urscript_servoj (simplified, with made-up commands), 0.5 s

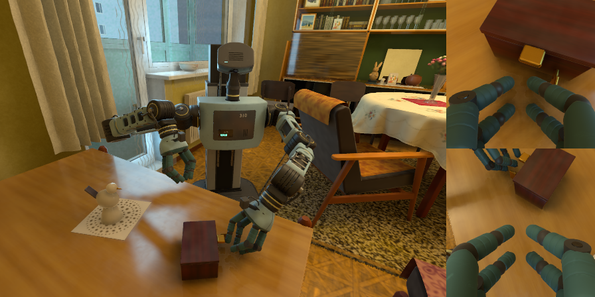R joints 54 76 -30 131 88 -83 111, 447 -239 691, 48 27 -84, 49 -87 0, 12, tips 19 -14 131, 19 14 131, -19 14 131, -19 -14 131. L joints 78 0 -67 44 89 -64 51, 629 -104 582, 17 -62 -76, -96 -27 0, 13, tips 18 15 131, 19 -15 131, -19 -14 131, -19 14 131. Torso joints 287. Camera 1021 -229 1053, -89 18 -42, 18 98 4
right: servoj([0.9504, 1.3270, -0.5311, 2.2813, 1.5307, -1.4510, 1.9396])
right: rq_move(228)
right: set_thumb([0.019, -0.014, 0.131])
right: set_index([0.019, 0.014, 0.131])
right: set_middle([-0.019, 0.014, 0.131])
right: set_ring([-0.019, -0.014, 0.131])
left: servoj([1.3600, -0.0037, -1.1666, 0.7653, 1.5468, -1.1116, 0.8980])
left: rq_move(225)
left: set_thumb([0.018, 0.015, 0.131])
left: set_index([0.019, -0.015, 0.131])
left: set_middle([-0.019, -0.014, 0.131])
left: set_ring([-0.019, 0.014, 0.131])
set_torso([0.287])

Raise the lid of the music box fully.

right: servoj([0.9507, 1.3271, -0.5307, 2.2811, 1.5322, -1.4516, 1.9393])
right: set_index([0.019, 0.015, 0.132])
left: servoj([1.3681, -0.0528, -1.1694, 0.7132, 1.5371, -1.0987, 0.9036])
left: set_thumb([0.018, 0.014, 0.131])
